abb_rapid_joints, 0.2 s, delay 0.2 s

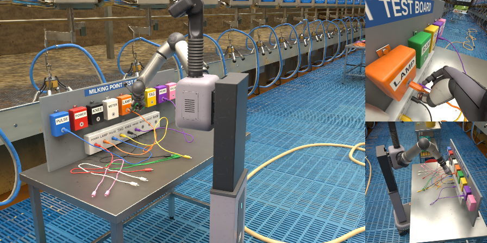R joints 143 28 10 118 76 57 16, 503 -289 1004, 62 -1 -78, -28 -94 -21, 9, tips 9 26 103, 13 58 106, 6 37 56, -8 36 49. Torso joints 821. Base. Camera -413 1398 1530, 33 -90 -30, -94 -35 0
MoveAbsJ [143.0,28.2,10.4,117.8,76.3,56.5,16.0], vmax, fine, tool0;
g_MoveTo 8.8;
Set_thumb [9.0,25.7,103.2];
Set_index [12.7,57.6,105.5];
Set_middle [5.5,36.6,55.6];
Set_ring [-8.2,35.5,49.4];
Set_torso [821.1];
Set_base [0.0,0.0,0.0];

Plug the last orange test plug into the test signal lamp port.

MoveAbsJ [143.8,28.6,9.6,119.3,74.9,55.9,15.8], vmax, fine, tool0;
g_MoveTo 9.5;
Set_thumb [11.2,24.4,103.8];
Set_index [12.7,55.1,105.5];
Set_middle [5.6,36.1,61.8];
Set_ring [-8.2,34.0,55.7];
Set_base [-0.1,-0.2,0.0];
